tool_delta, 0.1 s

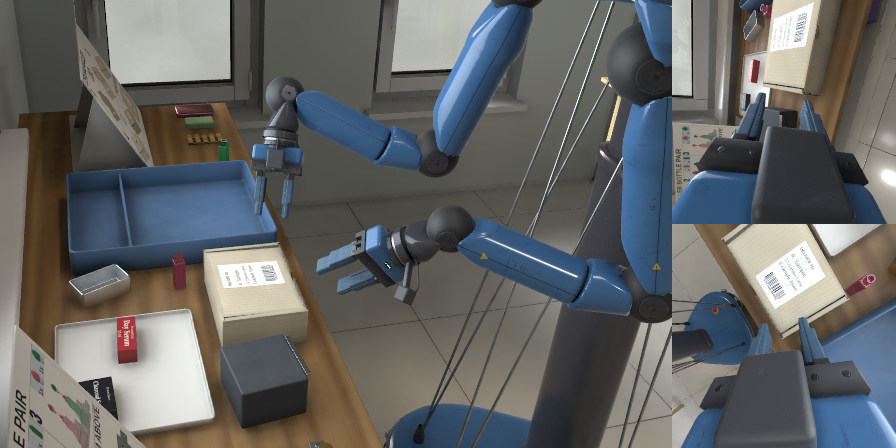R -73 771 1327, -6 86 -51, -100 -1 9, 41. L 47 765 1111, -78 59 20, 62 76 17, 50. Base. Camera 925, 3 51 86, 100 -7 0

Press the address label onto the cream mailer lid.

R479504483495506511509 L500500500
